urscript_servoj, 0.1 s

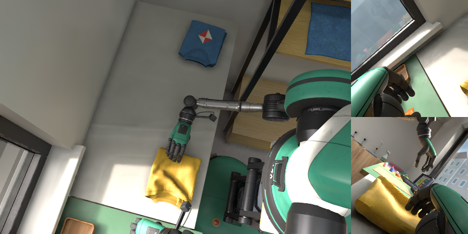R joints 2 13 -6 73 93 -80 -103, 361 -68 33, 5 64 -76, 6 76 65, 42, tips 15 17 124, 21 75 125, 4 75 125, -12 76 122, -27 76 109. L joints -12 29 -9 130 9 -69 26, 405 215 161, 13 0 -99, -99 1 -13, 28, tips 15 -25 124, 21 -68 126, 4 -68 125, -12 -69 122, -27 -70 110. Torso joints 447. Base. Camera 319 168 1199, 8 -32 -94, -97 -24 0
servoj([0.0429, 0.2196, -0.1128, 1.2812, 1.6154, -1.4014, -1.8049]) # right
rq_move(143) # right
set_thumb([0.015, 0.017, 0.124]) # right
set_index([0.021, 0.075, 0.125]) # right
set_middle([0.004, 0.075, 0.125]) # right
set_ring([-0.012, 0.076, 0.122]) # right
set_little([-0.027, 0.076, 0.109]) # right
servoj([-0.2126, 0.5143, -0.1530, 2.2725, 0.1587, -1.2012, 0.4514]) # left
rq_move(180) # left
set_thumb([0.015, -0.025, 0.124]) # left
set_index([0.021, -0.068, 0.126]) # left
set_middle([0.004, -0.068, 0.125]) # left
set_ring([-0.012, -0.069, 0.122]) # left
set_little([-0.027, -0.070, 0.110]) # left
set_torso([0.447])
set_base([0.000, 0.000, 0.0000])

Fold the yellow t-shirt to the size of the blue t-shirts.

servoj([0.0474, 0.2164, -0.1146, 1.2725, 1.6139, -1.3999, -1.8091]) # right
rq_move(164) # right
set_thumb([0.015, 0.021, 0.124]) # right
set_index([0.021, 0.070, 0.125]) # right
set_middle([0.004, 0.070, 0.125]) # right
set_ring([-0.012, 0.070, 0.122]) # right
set_little([-0.027, 0.071, 0.109]) # right
rq_move(181) # left
set_thumb([0.015, -0.026, 0.125]) # left
set_middle([0.004, -0.069, 0.126]) # left
set_little([-0.027, -0.071, 0.110]) # left
set_base([0.000, 0.000, -0.0001])
